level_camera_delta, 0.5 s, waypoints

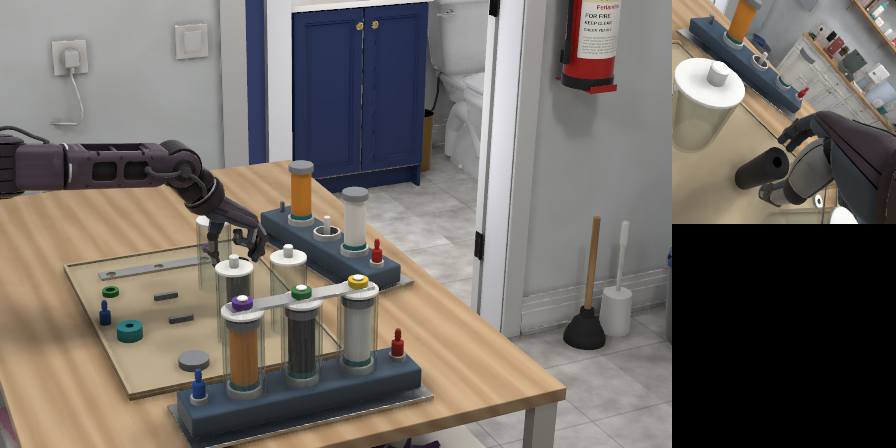R -155 738 1643, 0 100 0, 88 0 47, 51, tips 13 7 104, 21 71 105, 4 70 106, -9 35 48, -18 35 44. Base. Camera 847, 0 38 92, 100 -1 0

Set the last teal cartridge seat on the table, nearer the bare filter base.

R408506449500444499514t500494500i499507500m501508500r500498508l500499504 B500500500
